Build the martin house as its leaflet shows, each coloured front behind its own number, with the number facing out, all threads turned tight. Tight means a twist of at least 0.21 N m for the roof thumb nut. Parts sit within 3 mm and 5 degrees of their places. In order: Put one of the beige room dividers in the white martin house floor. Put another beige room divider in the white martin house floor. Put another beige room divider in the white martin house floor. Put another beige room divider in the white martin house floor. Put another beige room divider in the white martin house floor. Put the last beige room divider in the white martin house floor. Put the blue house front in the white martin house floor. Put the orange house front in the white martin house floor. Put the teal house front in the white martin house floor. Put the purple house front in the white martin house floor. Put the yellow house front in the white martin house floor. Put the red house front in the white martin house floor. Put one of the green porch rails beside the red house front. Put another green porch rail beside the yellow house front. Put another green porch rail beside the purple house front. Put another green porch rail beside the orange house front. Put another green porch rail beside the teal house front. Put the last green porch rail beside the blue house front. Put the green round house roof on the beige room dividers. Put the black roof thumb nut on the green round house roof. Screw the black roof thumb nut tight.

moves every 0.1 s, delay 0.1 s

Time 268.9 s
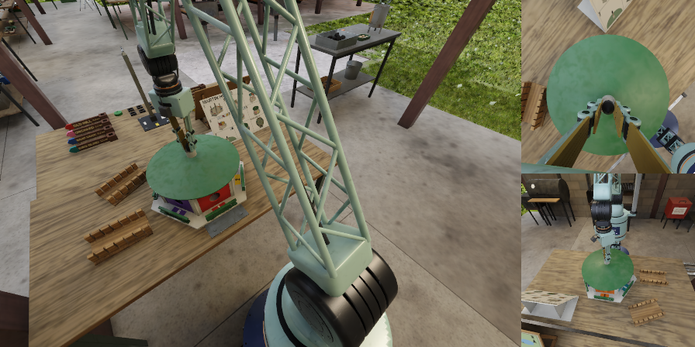C548 R421639417500600500588500453028e472471351

R500501500500539500500
R500501500500539500500
R500501500500539500500
R500501500500539500500
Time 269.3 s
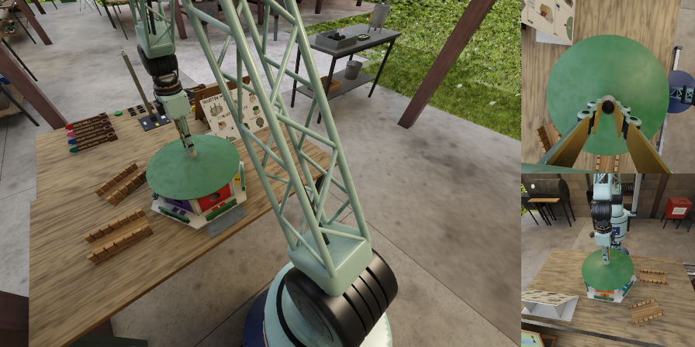C548 R421639417500600500552500415028e472471351

R500501500500540500500
R500501500500540500500
R500501500500539500500
R500501500500539500500
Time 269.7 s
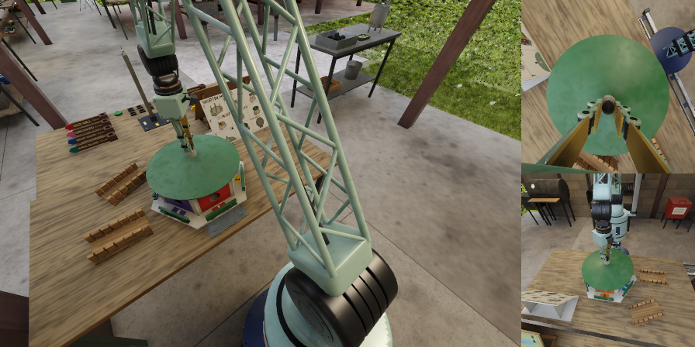C548 R421640417500600500494500400028e472471351

R500501500500539500500
R500501500500532500500
R500501500500516500500
hold
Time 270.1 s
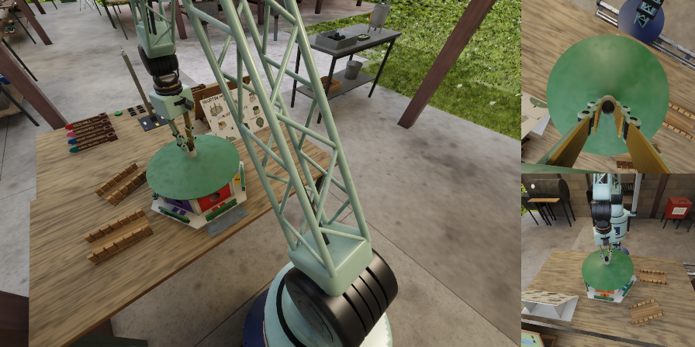C548 R421640417500600500441500419028e472471352

hold
R500501500500499500510
R500501500500499500508
hold
